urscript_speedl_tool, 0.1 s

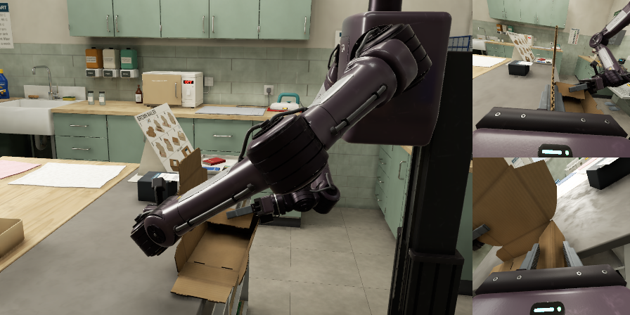R -5 462 1097, -96 27 -4, 10 46 88, 47. L -124 370 941, 16 8 98, 99 -3 -16, 3. Base. Camera 517, 0 26 97, 100 -2 0

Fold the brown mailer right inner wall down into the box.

speedl(in_tool([0.013, 0.006, 0.049, -0.02, 0.14, 0.00]), a=5) # right
rq_move(149) # right
speedl(in_tool([0.000, 0.000, 0.000, 0.00, 0.00, 0.00]), a=5) # left
rq_move(255) # left
set_base([0.000, 0.000, 0.00])
